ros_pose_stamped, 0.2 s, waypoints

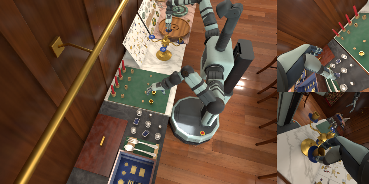R 414 -443 222, -2 2 -100, -1 100 2, 23, tips 12 21 104, 19 57 105, 5 56 105, -9 36 47. L 424 368 355, 0 0 -100, -100 -1 0, 81, tips 13 10 103, 18 -89 104, 3 -89 105, -11 -90 102. Base. Camera 388 1034 1344, 12 -55 -83, -98 -19 -2
right_pose: {position: {x: 0.4137, y: -0.4432, z: 0.2217}, orientation: {x: 0.003, y: -1.000, z: -0.008, w: 0.008}}
right_gripper: {position: 0.0229}
right_thumb: {thumb_x: 0.0121, thumb_y: 0.0210, thumb_z: 0.1042}
right_index: {index_x: 0.0194, index_y: 0.0571, index_z: 0.1050}
right_middle: {middle_x: 0.0048, middle_y: 0.0559, middle_z: 0.1050}
right_ring: {ring_x: -0.0091, ring_y: 0.0359, ring_z: 0.0473}
left_pose: {position: {x: 0.4236, y: 0.3682, z: 0.3548}, orientation: {x: -0.709, y: 0.705, z: 0.001, w: 0.001}}
left_gripper: {position: 0.0806}
left_thumb: {thumb_x: 0.0126, thumb_y: 0.0103, thumb_z: 0.1033}
left_index: {index_x: 0.0177, index_y: -0.0890, index_z: 0.1043}
left_middle: {middle_x: 0.0034, middle_y: -0.0895, middle_z: 0.1053}
left_ring: {ring_x: -0.0105, ring_y: -0.0901, ring_z: 0.1021}
base: {forward: 0.0000, left: 0.0000, turn_left: 0.000}

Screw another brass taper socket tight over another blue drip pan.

right_pose: {position: {x: 0.4129, y: -0.4438, z: 0.2210}, orientation: {x: -0.218, y: -0.976, z: -0.011, w: 0.002}}
right_gripper: {position: 0.0084}
right_thumb: {thumb_x: 0.0157, thumb_y: 0.0428, thumb_z: 0.0971}
right_index: {index_x: 0.0187, index_y: 0.0451, index_z: 0.1010}
right_middle: {middle_x: 0.0053, middle_y: 0.0459, middle_z: 0.1009}
right_ring: {ring_x: -0.0091, ring_y: 0.0359, ring_z: 0.0474}
left_pose: {position: {x: 0.4237, y: 0.3683, z: 0.3548}, orientation: {x: -0.709, y: 0.705, z: 0.001, w: 0.001}}
base: {forward: -0.0002, left: 0.0002, turn_left: 0.000}
